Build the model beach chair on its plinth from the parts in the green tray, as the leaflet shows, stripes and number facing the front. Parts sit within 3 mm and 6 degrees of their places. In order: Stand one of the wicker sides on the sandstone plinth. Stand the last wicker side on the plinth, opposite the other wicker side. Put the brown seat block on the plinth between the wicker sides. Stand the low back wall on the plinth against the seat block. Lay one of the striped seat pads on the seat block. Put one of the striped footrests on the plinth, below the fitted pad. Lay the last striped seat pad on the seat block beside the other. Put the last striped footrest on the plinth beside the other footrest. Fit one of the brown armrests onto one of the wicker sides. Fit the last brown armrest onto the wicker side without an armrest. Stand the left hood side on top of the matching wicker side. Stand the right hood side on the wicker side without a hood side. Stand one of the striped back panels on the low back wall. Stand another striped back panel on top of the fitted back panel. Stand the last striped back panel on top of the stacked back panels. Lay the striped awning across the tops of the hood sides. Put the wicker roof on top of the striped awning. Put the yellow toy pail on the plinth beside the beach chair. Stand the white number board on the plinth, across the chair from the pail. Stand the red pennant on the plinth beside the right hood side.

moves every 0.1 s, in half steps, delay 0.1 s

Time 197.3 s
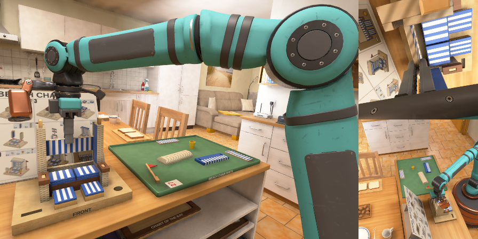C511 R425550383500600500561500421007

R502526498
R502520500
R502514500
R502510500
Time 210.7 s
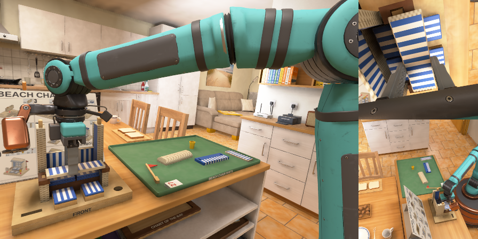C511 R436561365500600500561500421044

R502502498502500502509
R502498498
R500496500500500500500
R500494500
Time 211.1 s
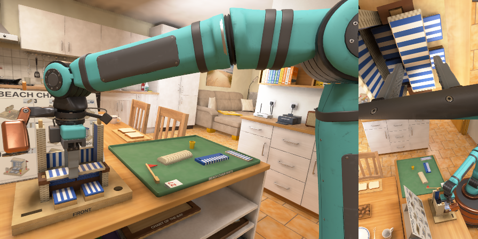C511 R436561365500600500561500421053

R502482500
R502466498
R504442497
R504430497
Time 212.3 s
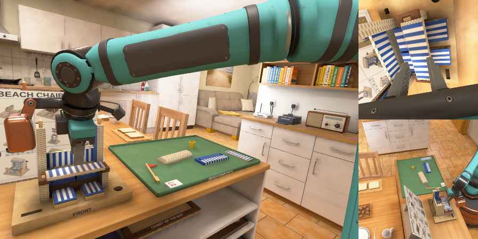C511 R441552364472587540553549430030

R522524490558496546500
R517522493546496536500
R509520496531496527500
R502518502519498517500
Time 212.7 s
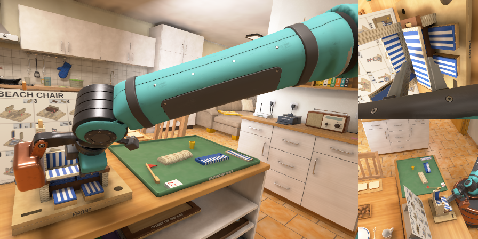C511 R444556363454565561539576449030

R499512504
hold
R500500502502500502500
hold
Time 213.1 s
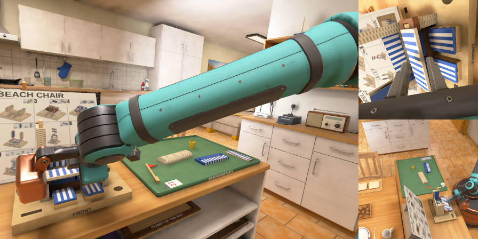C511 R444558364451560563537580452030

hold
hold
R495504507
R491512516
R486518521
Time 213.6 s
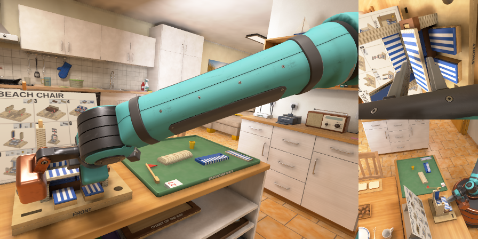C511 R443558365451560563537580452030

R488518521
R490510514
R496498509
R497486505
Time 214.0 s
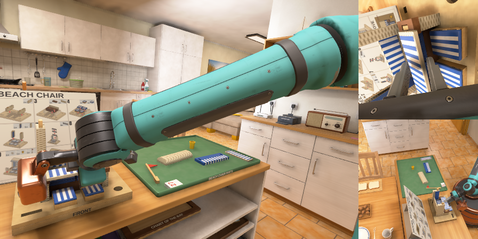C511 R441561368451560563537580452030

R497478505
R497472505
R495472507
R497478505
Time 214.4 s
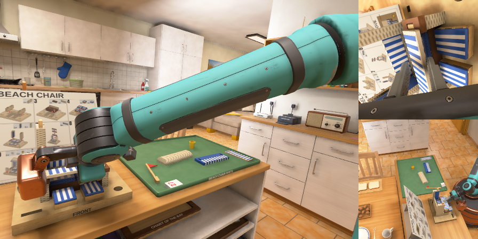C511 R440558369451560563537580452030

R499486504500500500470
hold
hold
hold
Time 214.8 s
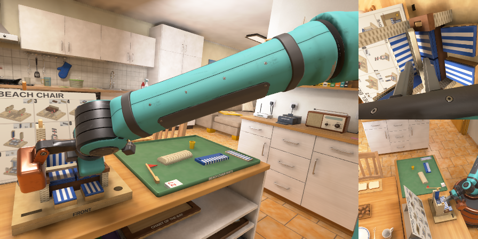C511 R439557370451560563537580452007

R502494498
R504482497
R504464497
R504430499
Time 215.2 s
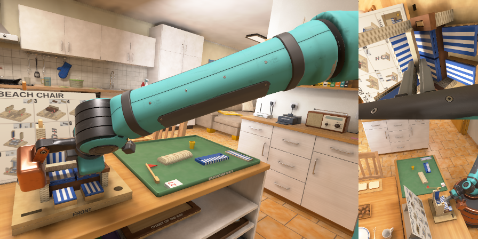C511 R440555370451560563537580452007

R502400500
R502376500
R502364498
R500368498493506507500
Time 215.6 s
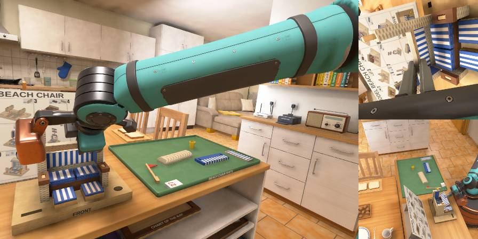C511 R440538370451560563537580452007

R498380500485516515500
R495402505471532528500
R489418508456548539500
R486436511444560547500
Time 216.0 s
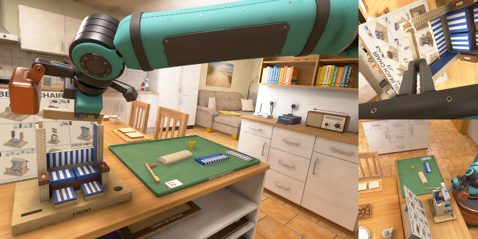C511 R439521370453563561519575437007

R486450511439570552500
R486462511437576553500
R486472511437580553500
R484480511438582550500
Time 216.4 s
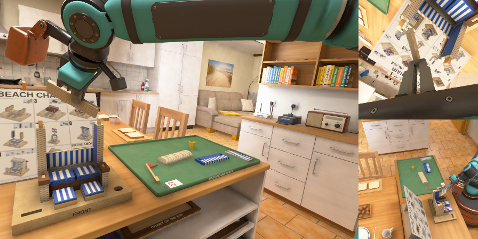C511 R436514372457571556470547417007

R484484511440584550500
R484486511442586548500
R484490511441588546500
R486494511443590543500
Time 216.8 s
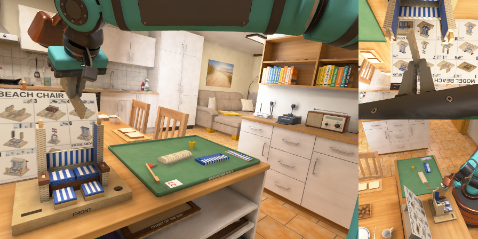C511 R433512375462578549425506434007

R486498511445592541500
R484500513449594540500
R484502511448596538500
R484506511450596536500
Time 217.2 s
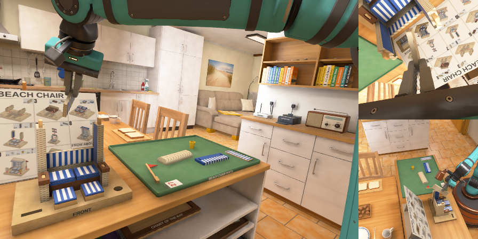C511 R430512377468585542405472483007

R486508511451598534500
R486512511455596529500
R485514509458592526500
R487516507463582521500
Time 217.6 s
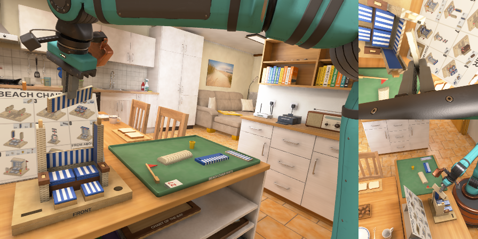C511 R427514379473590535419459542007

R491520506471570518500
R495528505480550512500
R498536502487534507500
R500536500
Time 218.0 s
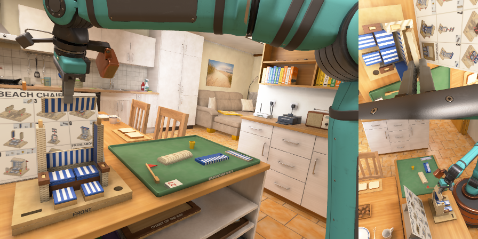C511 R426519380477592531441461571007

R502532500496508501500
R502520500
hold
hold
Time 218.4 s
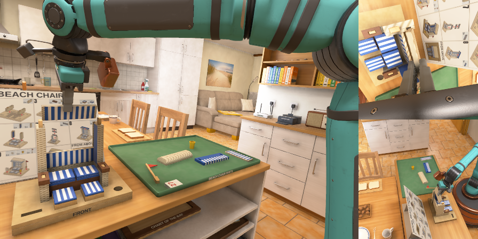C511 R425524380477593530443463573007

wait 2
R502498498
R502502498500500502500
R502506498
R502508500
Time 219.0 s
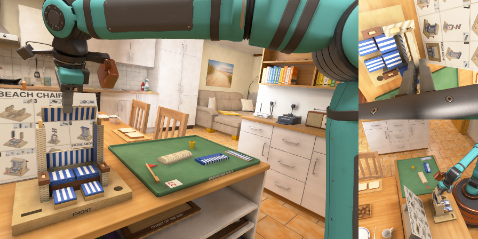C511 R425524380477593530443462573007

R504508499
R504506499
R504504497
R502504498
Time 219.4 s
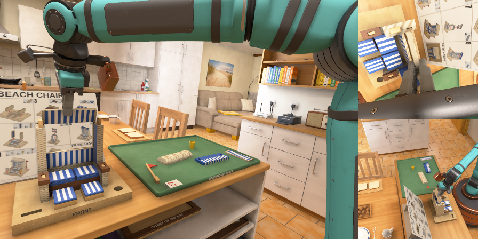C511 R425526380477593530444462573007

R502504498
R502506498
R502506500
R502504500
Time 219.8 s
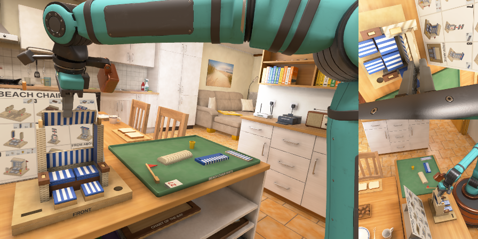C511 R425527380477593530444462573007

R502504500
R504506497
R502496498500500500500
hold
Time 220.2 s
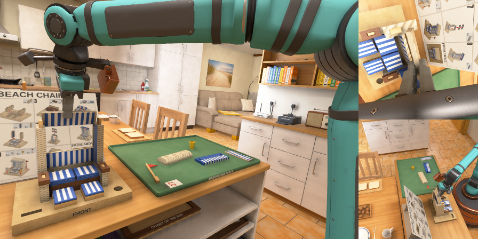C511 R425528380476592530444461573007

R502496500
hold
hold
hold
R503496495
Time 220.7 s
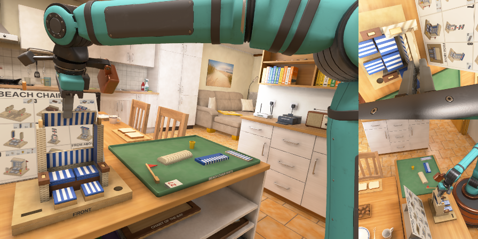C511 R425527380476593530444462573007

R505496495500500498500
R504496497488500490500
R500496502476500480500
R495500507467500474500
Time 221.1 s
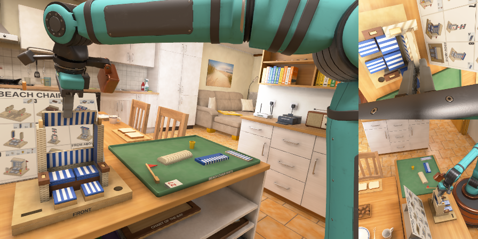C511 R425527380480595525442468575007

R494502509462500471500
R496506509465500474500
R497508507469500477500
R499510504479500484500
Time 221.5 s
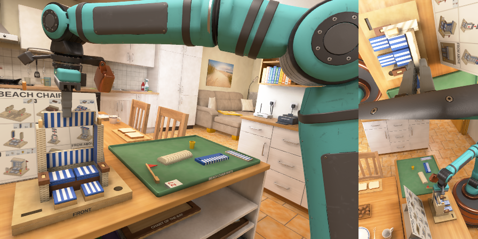C511 R424529382496600504439494579007

R500508502488500490500
R500506500
R502500500498500498500
hold
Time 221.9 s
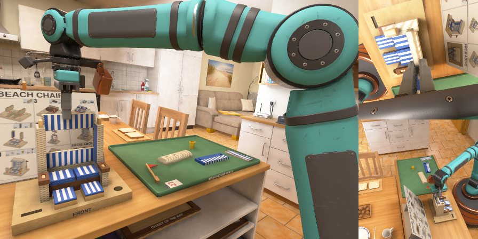C511 R424530382499600501439499579007

hold
hold
R502502498
R502510498
R502520498
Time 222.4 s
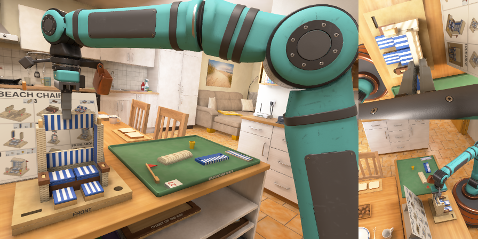C511 R424530382500600500439500579007

R504528499
R504536499
R504542499
R502544498
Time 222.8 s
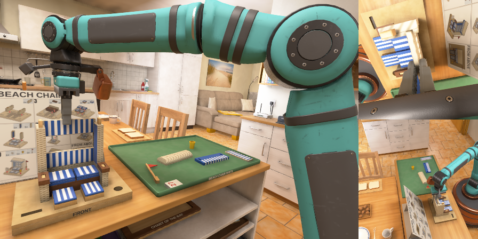C511 R424536382500600500439500579007

R502540498
R502532498
R502524500
R504516499
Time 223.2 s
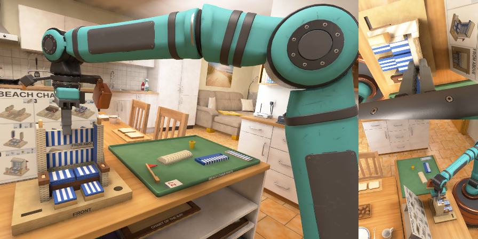C511 R424542382499600500439500579007

R502512500
R502508498
R502506498
hold
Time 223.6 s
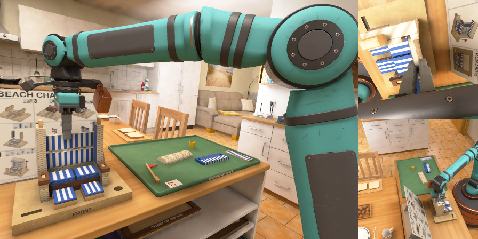C511 R424545382499600500439500579007

R504502499
hold
hold
hold
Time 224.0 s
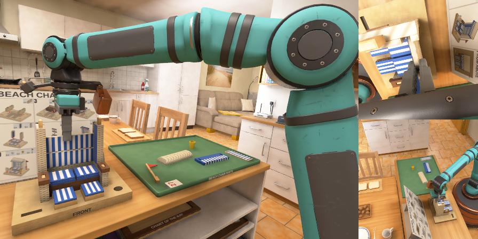C511 R424546382499600500439500579007

R502498498500500500510
R502498498500500500507
hold
hold
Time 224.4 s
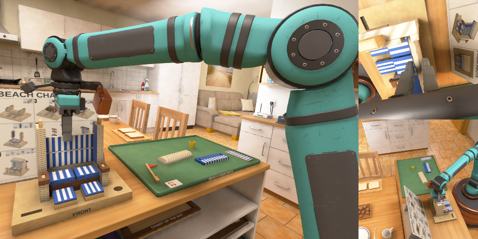C511 R424546382499600500439500579014

R502488500
R502474500
R502448500
R504420499
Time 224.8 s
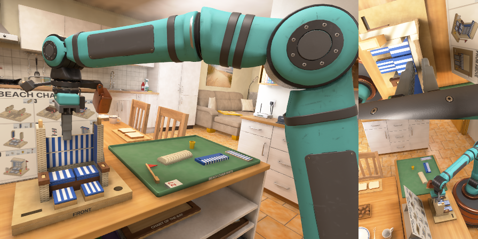C511 R424543382499600500439500579014

R504402497
R504400497
R511414504500498500500
R527438515500492500500
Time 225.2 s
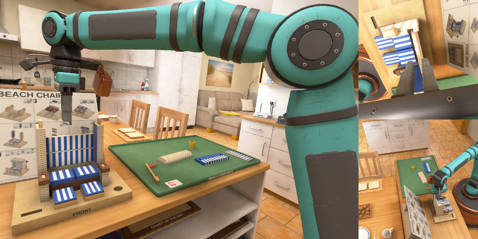C511 R424528382499600500439499579014

R557460532500484500535
R587478551500474500500
R614492566500466500500
R633504579500462500500
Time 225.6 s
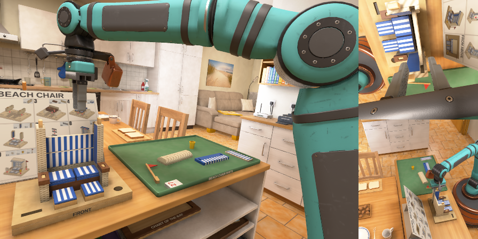C511 R435523389499600500430500571049

R644512585502458500500
R649516586502458500500
R651520588502456500500
R651522588502456500500
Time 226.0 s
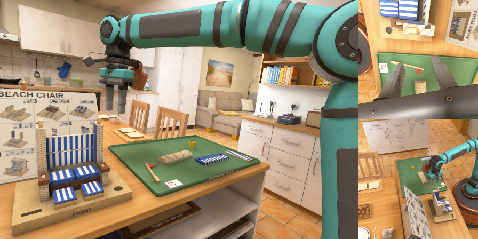C511 R458526403499600500415499553049

R651524589502456500500
R651526589502458500500
R651528589502458500500
R651530589502458500500
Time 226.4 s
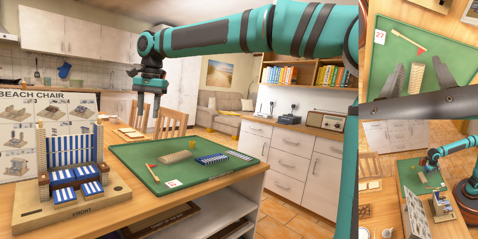C511 R482531418499600499405499531049

R651532588502456498500
R651534588502456498500
R649536588502456498500
R649538590502458500500
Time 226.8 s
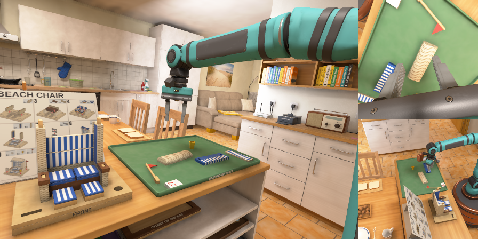C511 R505536432499600499400499507049

R649540588502458500500
R649540588504458499500
R649542588504456497500
R649544588502456498500
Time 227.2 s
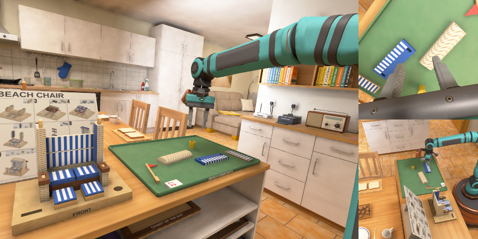C511 R529543446499600500401499483049

R647548588502458498500
R647552586502458498500
R645556587502458500500
R642560585502458498500
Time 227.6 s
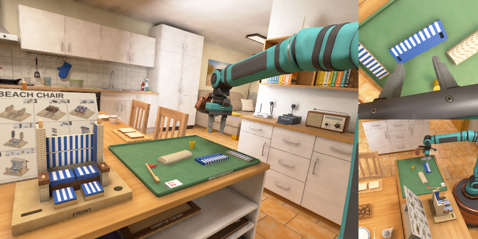C511 R552551461499600500408499460049

R636564582502460498500
R627570578502464498500
R610570567502468500500
R589570552502474500500
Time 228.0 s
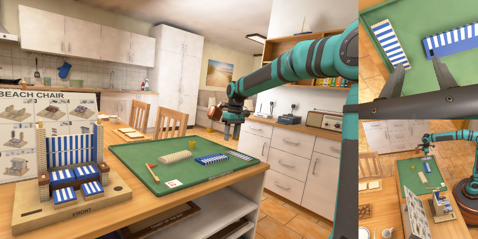C511 R573562473499600500419499442049

R562562537502482498500
R537550522502490498500
R518534511
hold
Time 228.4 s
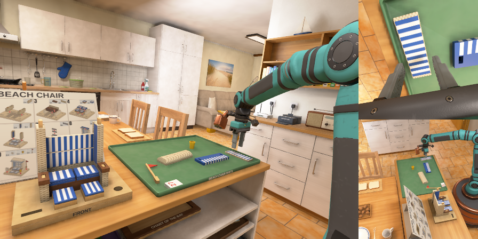C511 R581571478500600500423500436049

hold
hold
R500500500
hold
hold
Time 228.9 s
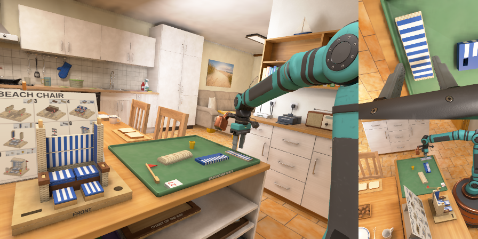C511 R581573479500600500424500436049

hold
hold
R498498498
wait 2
R502492491500498500460
R508490486500498500460
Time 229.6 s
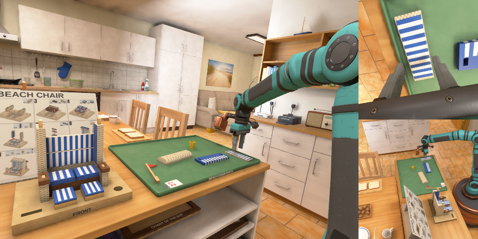C511 R581573479500600500424500435045

R511496482500498500460
R509508484500500500477
R506512489
hold
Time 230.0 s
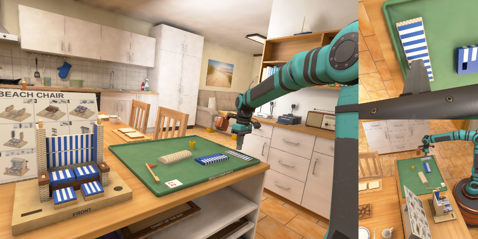C511 R582573476500600500424500435000

hold
hold
hold
R500510498
R500524498
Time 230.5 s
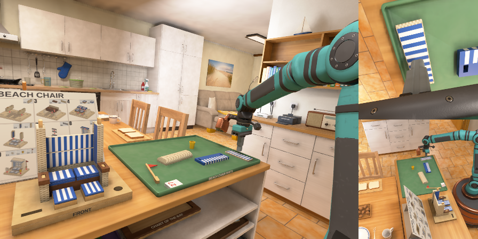C511 R583574476500600500424500435000

R500532500
R502530500
R502520498
R502512498
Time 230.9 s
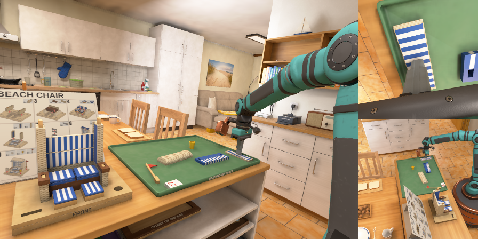C511 R583579476500600500424500435000

R499504496
R497502494
R495502493
R490502490
R490502490
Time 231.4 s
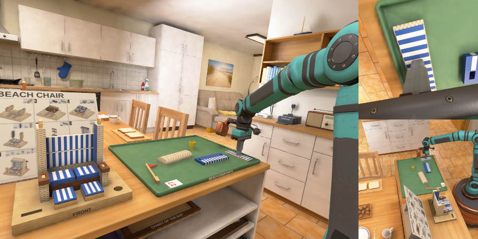C511 R583579476500600500424500435000

R490502490
R493502493
R493500493
R495486495
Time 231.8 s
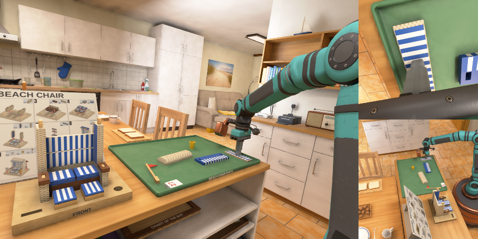C511 R581579475500600500424500435000

R495470497
R495452505
R494444511500500500540
R492462514500500500540
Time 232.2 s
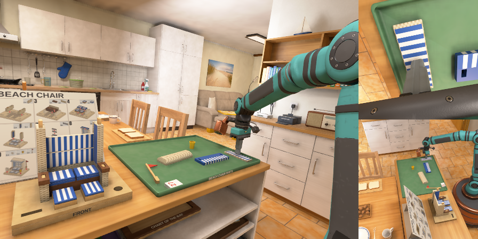C511 R580575475500600500424500435000

R492486514500500500540
R495502507500500500530
hold
hold
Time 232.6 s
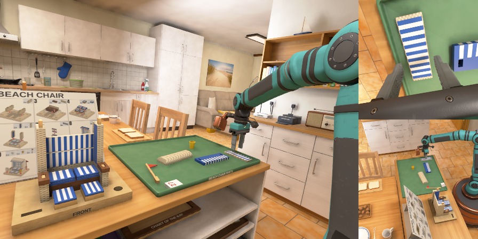C511 R579572477500600500424500435056

hold
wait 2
R500506498500502500500
R500518498500504500500
R500532498
